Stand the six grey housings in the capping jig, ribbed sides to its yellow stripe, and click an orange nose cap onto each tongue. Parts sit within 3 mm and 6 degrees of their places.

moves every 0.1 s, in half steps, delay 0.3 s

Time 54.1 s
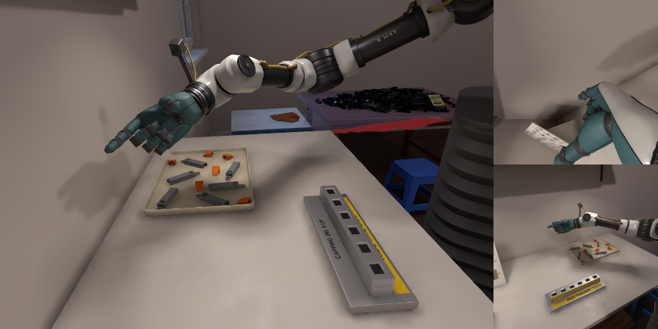C526 R461531352506489401412546489072t515488623i515606624m506543574r490540566l479539560e549528447

hold
R508492498
R508490498
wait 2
R504496500502498502500t500501500i500499500
R504500502506498502500t500512501i500489501
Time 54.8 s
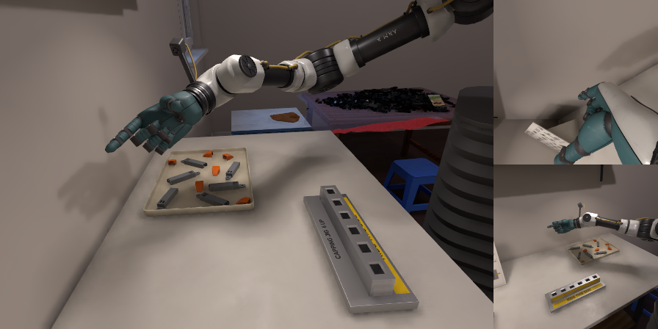C526 R461531352506489401412546489072t515488623i515606624m506543574r490540566l479539560e549528447

R506504506514498506500t500512501i500487501
R509512516528494509500t500514501i500485501
R509520526540492515500t500513500i500486500
R509532538555490518500t500513500i500487500
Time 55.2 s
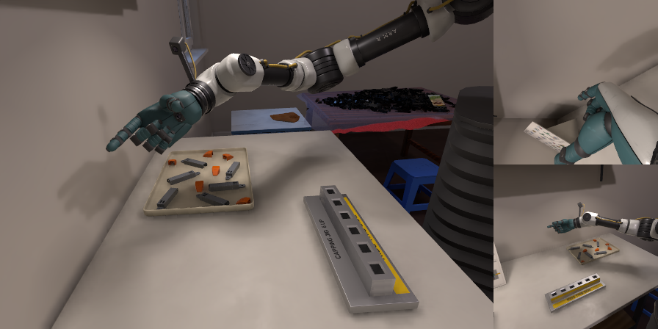C526 R461531352507490401412546489069t515489623i515604624m506543574r490540566l479539560e549528447

R511544546567488518500t500513500i500488500
R514548554573488518500t500511500i500488500
R516552562575488518500t500510500i500488500
R520552565575488516500t500509500i500494500
